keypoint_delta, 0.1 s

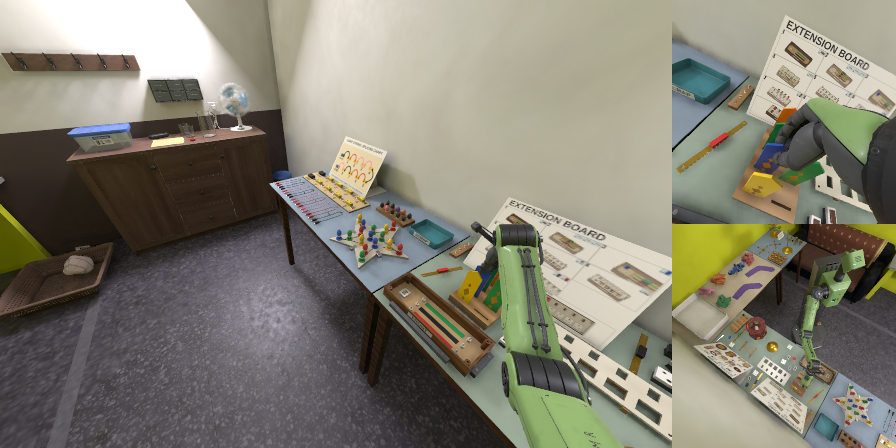R 468 513 490, -11 98 14, 87 3 50, 12, tips 15 33 125, 24 60 126, 6 60 125, -10 41 65. Base. Camera 1447, 0 58 82, 100 0 0

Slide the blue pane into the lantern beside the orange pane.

R500504500509501505492500495t500504500i500493500m500496500r500500500 B500500500
